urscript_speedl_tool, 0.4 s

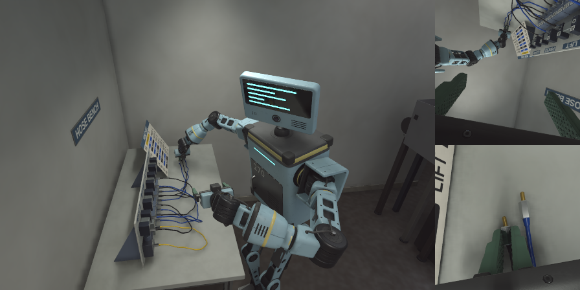R -271 1069 1699, -20 87 45, 93 1 38, 12. L -25 634 795, -28 33 90, -96 0 -29, 110. Base. Camera 1085, 0 49 87, 100 -1 0

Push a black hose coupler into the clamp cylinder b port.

speedl(in_tool([-0.045, -0.027, -0.128, 0.19, 0.00, -0.33]), a=5) # right
rq_move(255) # right
speedl(in_tool([0.000, 0.000, 0.000, 0.00, 0.00, 0.00]), a=5) # left
rq_move(1) # left
set_base([0.000, 0.000, 0.000])
